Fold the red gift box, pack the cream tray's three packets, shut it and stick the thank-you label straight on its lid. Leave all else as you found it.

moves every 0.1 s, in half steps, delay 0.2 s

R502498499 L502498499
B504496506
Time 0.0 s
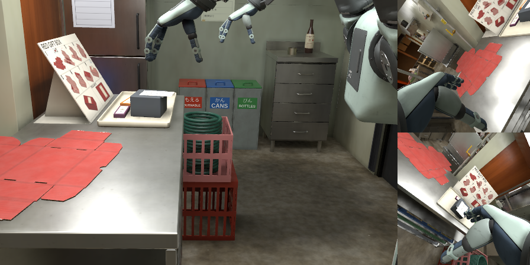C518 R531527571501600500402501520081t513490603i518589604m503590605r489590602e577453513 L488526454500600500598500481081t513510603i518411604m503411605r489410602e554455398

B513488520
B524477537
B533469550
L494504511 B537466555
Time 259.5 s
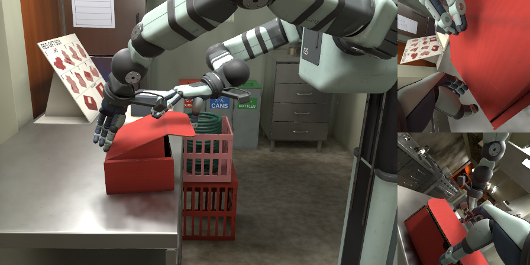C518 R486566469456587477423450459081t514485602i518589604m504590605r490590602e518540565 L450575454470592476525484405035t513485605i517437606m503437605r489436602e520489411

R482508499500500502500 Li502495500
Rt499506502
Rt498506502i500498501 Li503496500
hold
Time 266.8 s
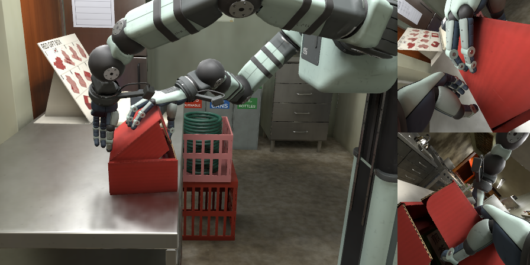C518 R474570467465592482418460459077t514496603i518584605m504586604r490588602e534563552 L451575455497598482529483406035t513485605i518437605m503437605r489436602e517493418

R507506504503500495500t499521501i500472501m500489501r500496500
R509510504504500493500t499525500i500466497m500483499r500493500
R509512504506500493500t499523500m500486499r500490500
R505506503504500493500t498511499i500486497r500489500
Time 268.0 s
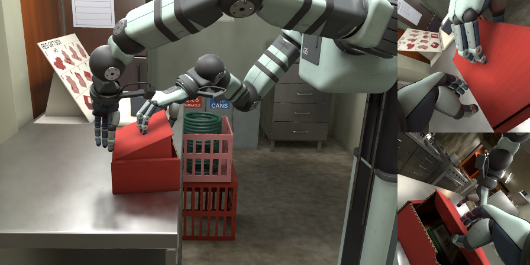C518 R476571468474596486414471458035t514521603i517568606m503568606r489561603e538567547 L452575456498598482528484406035t513485605i519436605m503437605r489436602e517493418

R513516489511500482500t498493501i501502500m501502500r500505499
R513512483511498482500t498493500i501506499m501505499r500510499 Li499495501
R511508480508498484500t498496500i501507499m501506499r500511499
R505504487i501506499r500510499 Li499494501
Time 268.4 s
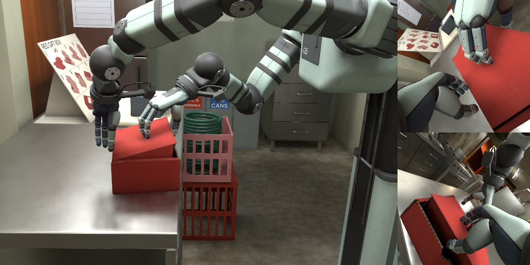C518 R479573467482598491412480457050t514507605i517569606m502570606r489563603e540568542 L452575456498598482528483406035t513485605i518438605m503437605r489436602e517493418

Rm501502500e493494488
Ri500501500m501501500e487490495
Ri500499500e484486496
Rt500502500i500498501e483484496
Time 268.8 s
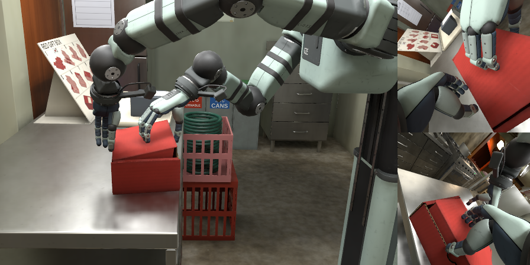C518 R480574465487599494411486456059t512503604i518575605m503575605r489574602e540568536 L452575456498598482528484406035t513485605i517437606m503437605r489436602e517493418

Rm501499501e480482497
Re478480496 Li500494500
Rt500502500m500499501e473476499
Rt500505500r500498500e471472501
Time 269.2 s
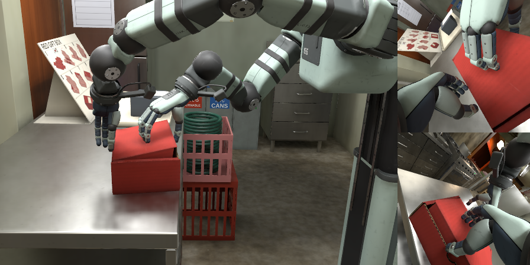C518 R480574465487599494411486456059t512504604i518575605m504575605r489575602e536565536 L452575456498598482528483406035t513485605i517437606m503437605r489436602e517493418

Rt501510500i500495500m499497500r500495500e468468504
Rt501516500i500492500m500496500e465462510
R500502502t501515500i500493500e459456514
Rt501512500r500498500e456448518
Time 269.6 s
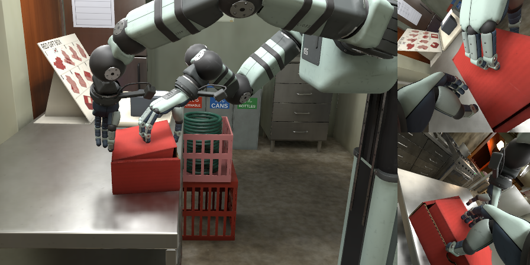C518 R480574465487599494411485456056t513505604i518573606m503575605r489571602e528557538 L452575456498598482528483406036t513485605i518436605m503437605r489436602e517493418

Rt500508500i500496500m500497500e456442520 Li500495501
Rt500505500i500497500m500498500e457436522
R500504502t500504500i500498500e459430523
R500504502501500496500t500503500i500499500m500499500e462428519
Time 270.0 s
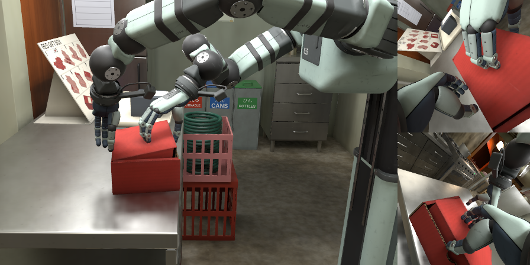C518 R480574465487599494411485456055t513506605i518573606m504574605r489569602e521549541 L452575456498598482528483406035t513485605i517436605m503437605r489436602e517493418

Re468426512
R500502502t500506500i499498500e473426508
R499502504t500507500i499497500m499498500e478422505 Li500496501
R501506502503500495500t500504500i499499500m499500500r500502501e484438496
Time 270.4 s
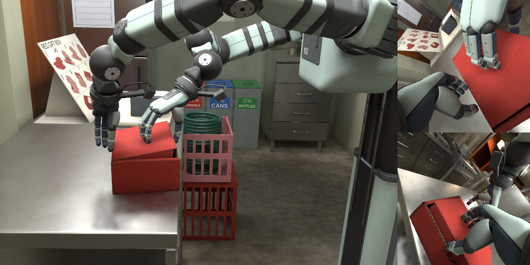C518 R480574465487599494411486456056t513505605i518573605m504575605r489569602e513533545 L452575456498598482528483406036t513485605i517436605m503437605r489436602e517493418

R506508501505500487500t499498500i500504500m499504500r500508501e493464486
R510512501508500484500t499492500i500508500m500507500r500512500e497482481
R512510501508500484500t499490500i500508500m500506500r500511500e499486479
R514510502508500484500i500507499m500505500e498486483 Li500495500
